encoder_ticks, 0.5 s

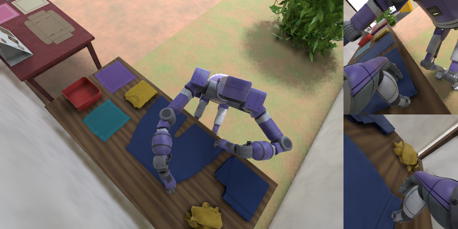R joints 121 22 -73 44 93 -62 -49, 747 -128 35, 19 -10 -98, 47 88 0, 52, tips 15 14 124, 21 80 125, 4 80 125, -12 81 122. L joints 101 60 -59 124 111 -79 -47, 382 127 30, 0 0 -100, 30 95 0, 52, tips 15 -13 125, 21 -80 125, 4 -80 126, -12 -81 122. Torso joints 253. Base. Camera 850 -132 1196, -43 -12 -89, -38 92 6
3430,2293,1223,2545,3109,1337,1488,52,15,14,124,21,80,125,4,80,125,-12,81,122,3201,2729,1378,3462,3312,1154,1516,52,15,-13,125,21,-80,125,4,-80,126,-12,-81,122,253,0,0,2048

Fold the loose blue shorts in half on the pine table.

3415,2292,1225,2546,3104,1349,1483,51,15,13,124,21,80,125,4,80,125,-12,81,122,3186,2730,1374,3458,3306,1162,1505,52,15,-13,125,21,-80,126,4,-80,125,-12,-81,122,253,0,0,2048
